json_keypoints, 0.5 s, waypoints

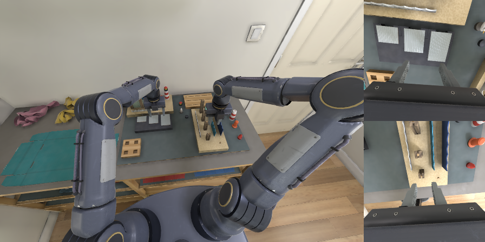R 423 -271 192, 0 0 -100, -13 -99 0, 32. L 601 7 125, -1 1 -100, -9 -100 -1, 67. Base. Head -13 52. Camera 47 -18 746, 60 -14 -79, -22 -97 0
{"right": {"points": [422.8, -271.4, 312.3, 426.5, -245.2, 192.3, 419.5, -296.9, 192.2]}, "left": {"points": [601.4, 5.9, 244.9, 596.7, -36.6, 124.7, 604.8, 49.9, 125.2]}, "base": [0.0, 0.0, 0.000], "head": [-0.225, 0.908]}

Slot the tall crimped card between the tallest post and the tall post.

{"right": {"points": [422.9, -271.6, 312.1, 426.6, -245.4, 192.2, 419.6, -297.0, 192.0]}, "left": {"points": [618.9, -37.6, 187.6, 614.4, -81.1, 67.7, 623.3, 5.3, 67.4]}}
